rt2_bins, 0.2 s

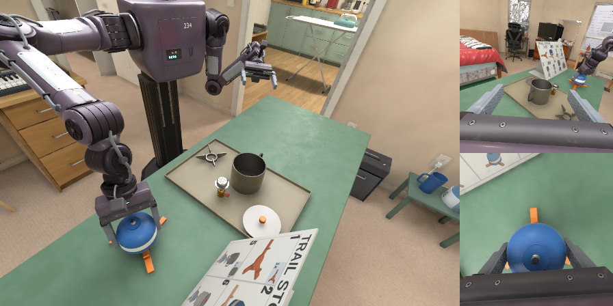R 592 -440 65, 33 -7 -94, -21 -98 0, 89. L 431 155 247, 75 -65 -14, -65 -76 6, 110. Base. Camera 897 -468 575, -50 54 -67, 67 73 9

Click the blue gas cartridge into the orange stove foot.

0 129 128 120 128 128 128 71 128 128 128 128 128 128 0 128 128 128
